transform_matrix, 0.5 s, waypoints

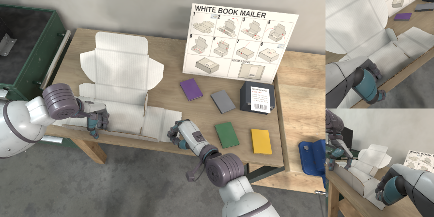R 594 -234 923, 18 47 -86, 88 32 36, 0, tips 21 49 153, 30 64 155, 6 63 154. L 584 58 902, -39 -6 -92, -92 12 38, 36, tips 21 -30 153, 30 -87 155, 6 -86 154. Base. Camera 302 -221 1698, 46 5 -89, 15 -99 2
right matrix: -0.447 0.876 0.182 0.594 0.820 0.321 0.474 -0.234 0.356 0.361 -0.862 0.923; gripper: 0.000; thumb: 0.021 0.049 0.153; index: 0.030 0.064 0.155; middle: 0.006 0.063 0.154
left matrix: -0.088 -0.918 -0.386 0.584 -0.991 0.120 -0.059 0.058 0.100 0.377 -0.921 0.902; gripper: 0.036; thumb: 0.021 -0.030 0.153; index: 0.030 -0.087 0.155; middle: 0.006 -0.086 0.154
base: 0.000 0.000 0.000

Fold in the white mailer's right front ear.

right matrix: -0.491 0.851 0.187 0.527 0.810 0.367 0.457 -0.185 0.320 0.376 -0.870 0.911; thumb: 0.022 0.051 0.152; index: 0.029 0.062 0.154; middle: 0.006 0.063 0.153
left matrix: -0.089 -0.906 -0.414 0.586 -0.990 0.126 -0.062 0.059 0.108 0.404 -0.908 0.883; gripper: 0.061; thumb: 0.021 -0.031 0.153; index: 0.032 -0.108 0.157; middle: 0.004 -0.118 0.159
